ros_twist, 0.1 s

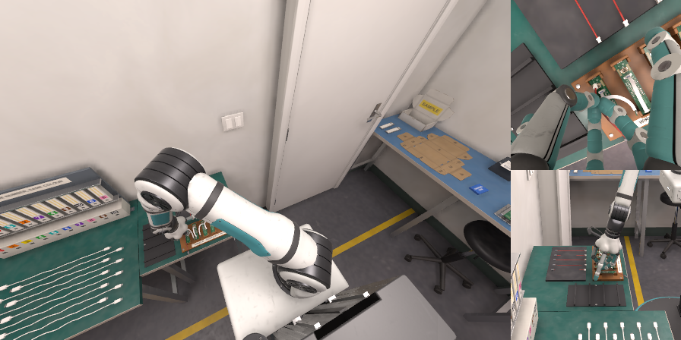R 460 356 854, 26 -5 -97, -97 -6 -25, 0, tips 0 -6 142, 89 -29 145, 6 6 143, -6 5 143, -90 -30 145. Base. Camera 12 159 1731, 58 -26 -77, -40 -92 0

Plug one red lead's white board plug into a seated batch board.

twist: {linear: {x: 0.009, y: -0.008, z: 0.014}, angular: {x: 0.00, y: 0.00, z: 0.00}}
gripper: {position: 0.000}
thumb: {thumb_x: 0.000, thumb_y: 0.000, thumb_z: 0.000}
index: {index_x: 0.000, index_y: 0.000, index_z: 0.000}
middle: {middle_x: 0.000, middle_y: 0.000, middle_z: 0.000}
ring: {ring_x: 0.000, ring_y: 0.000, ring_z: 0.000}
little: {little_x: 0.000, little_y: 0.000, little_z: 0.000}
cmd_vel: {linear: {x: 0.000, y: 0.000}, angular: {z: 0.00}}
